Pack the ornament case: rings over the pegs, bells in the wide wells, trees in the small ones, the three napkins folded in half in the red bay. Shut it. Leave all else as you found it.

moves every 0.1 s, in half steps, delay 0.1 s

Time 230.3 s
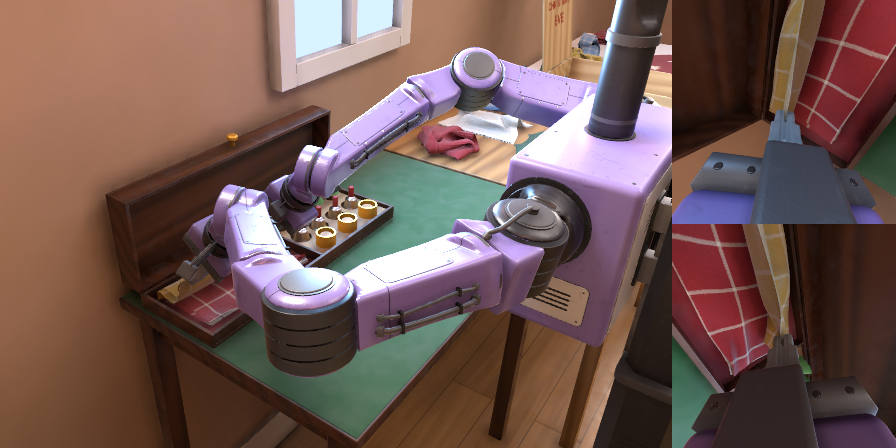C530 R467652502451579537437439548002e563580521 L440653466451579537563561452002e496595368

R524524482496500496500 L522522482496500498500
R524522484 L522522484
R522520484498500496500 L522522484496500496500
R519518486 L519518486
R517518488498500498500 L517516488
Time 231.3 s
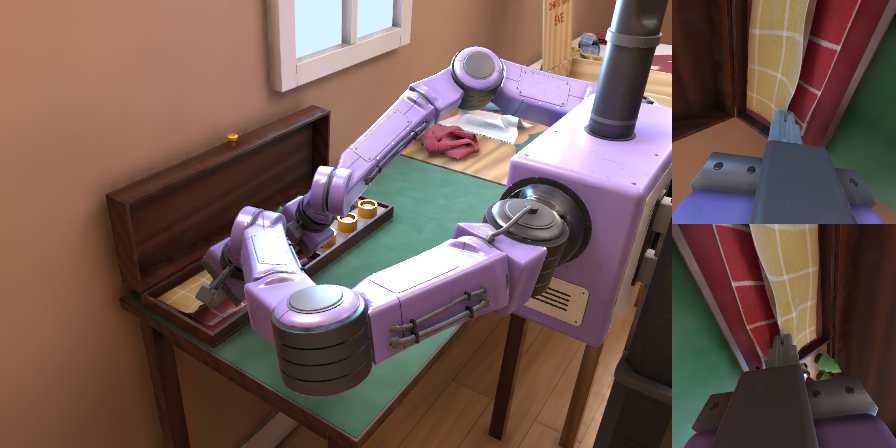C530 R475661496454582535435443549002e563580520 L448661460454582534565557451002e499597364

hold
R502500498e499510508 L502500498
R507502495e499512510 L504502496
R509504493e501514514 L507504495
R509504493e501512512 L507504495
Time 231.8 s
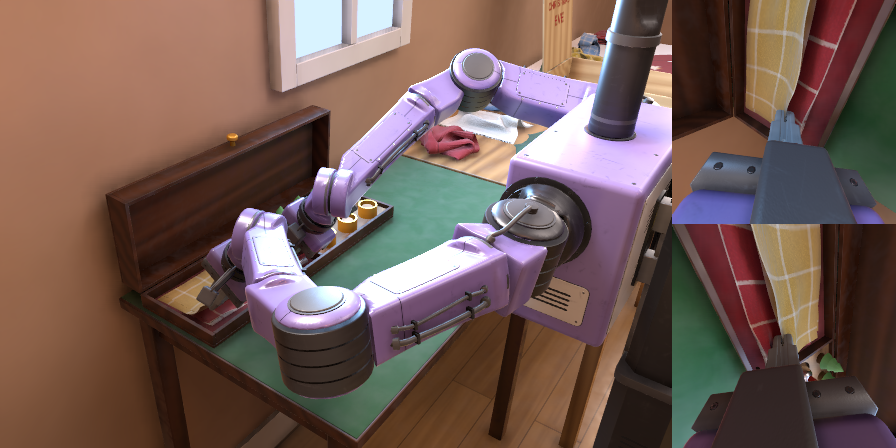C530 R476661496454582535435443549002e563581521 L448661460454582534565557451002e499597363

hold
hold
hold
R502500500500500500515 L502500500500500500515
hold
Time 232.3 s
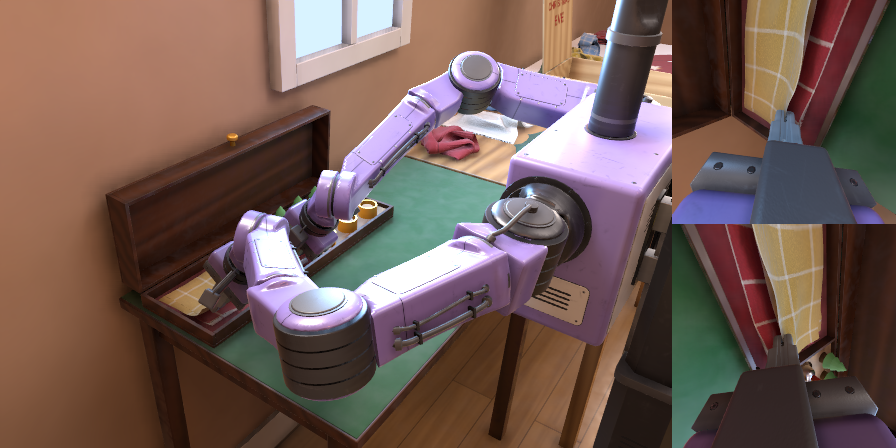C530 R477661495454582535435443549002e563583523 L449661459454582534565557451004e499597363

hold
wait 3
R502494498 L502494498
R504488496 L504488496
R509482493 L509482495
R513478491 L513478491
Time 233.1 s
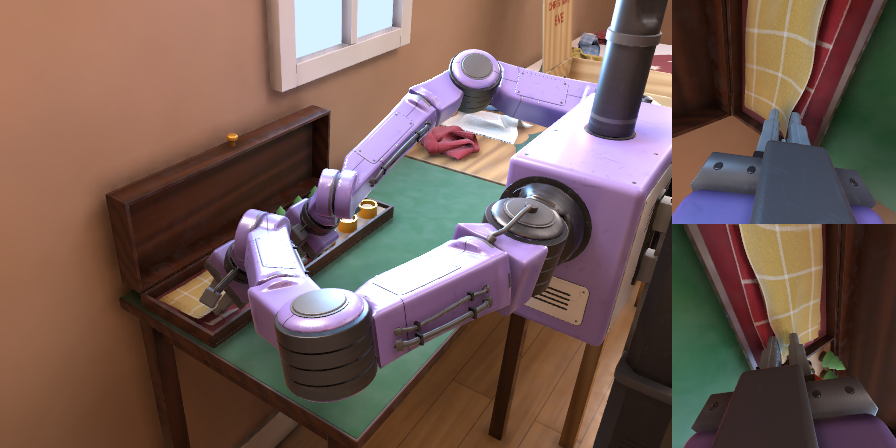C530 R477660494454582535435443549017e563581523 L450660459454582534565557451017e500597362

R515476489 L515476489
R517472488 L517472488
R519468486 L517468486
R519464486 L519464486
R519464486e510478505 L519464486
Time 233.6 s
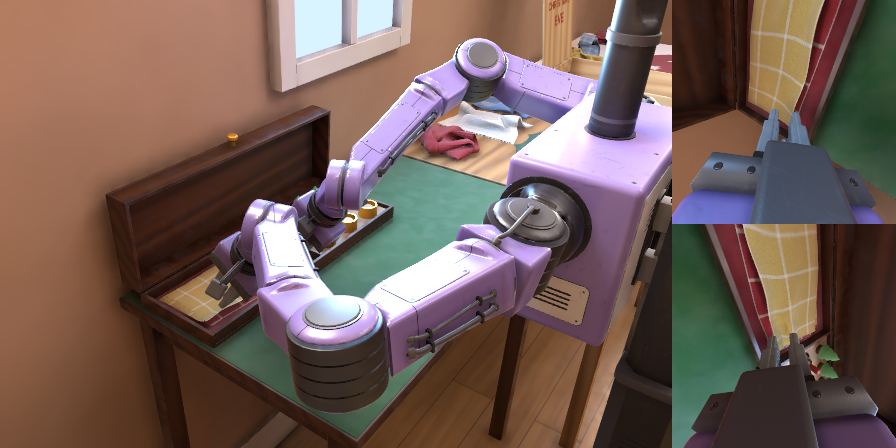C530 R481654492454582535435443549017e564577523 L453655456454582534565557451017e503597359

R519466486 L519466486
R517470486 L517470488
R515474489 L515474489
R511482493 L511482493
R506490497
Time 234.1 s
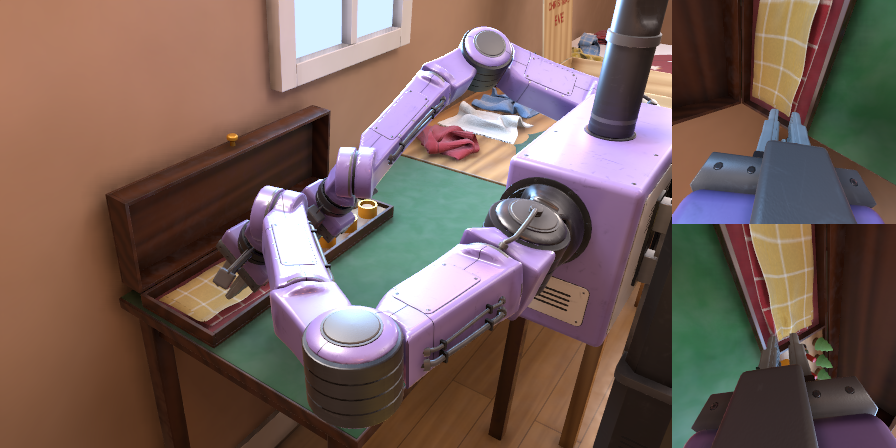C530 R484648489454582535435443549017e566572524 L457648454454582534565557451017e506597355

hold
hold
hold
R510496503 L502490502502496498527
R524492506 L502482504505490494500
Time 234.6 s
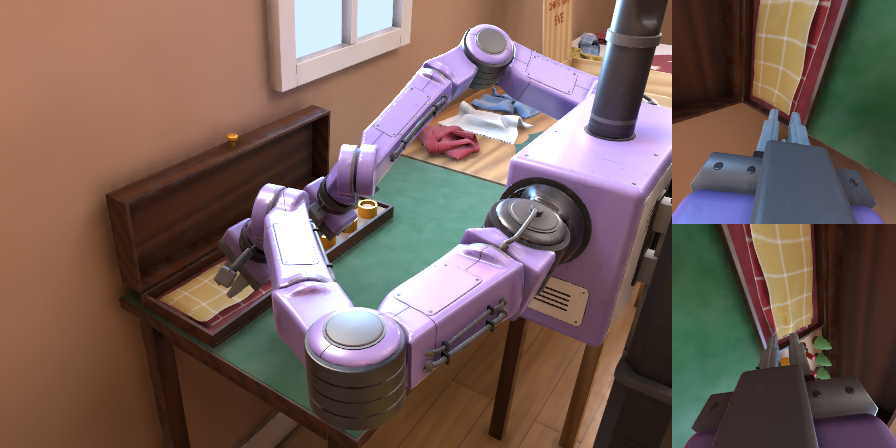C530 R485647489454582535435443549017e567571524 L457647453454582534566557451018e507597354

R537486512 L503470508507484491500
R547482516 L503462512509478489500
R558478520e531466537 L505454515511472487500
R568474523 L504446516514468483500
R576472525 L504438522514466481500
